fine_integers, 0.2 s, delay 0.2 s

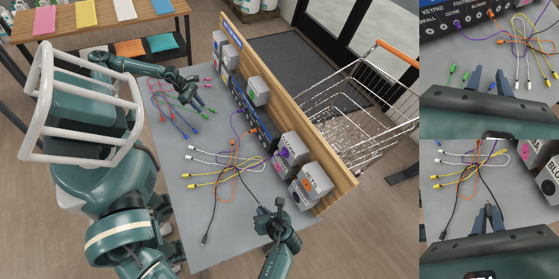R 473 -211 979, 11 64 -76, 99 -17 0, 14. L 423 337 999, 50 -41 -76, -64 -77 -1, 32. Base. Camera 194 -403 1824, 20 54 -82, 94 -34 1
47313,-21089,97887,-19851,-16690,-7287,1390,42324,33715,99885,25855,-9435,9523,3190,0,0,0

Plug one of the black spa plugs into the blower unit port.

51751,-20299,96292,-24293,-11722,-8899,0,42324,33724,99869,25855,-9435,9519,3190,-2,-1,0
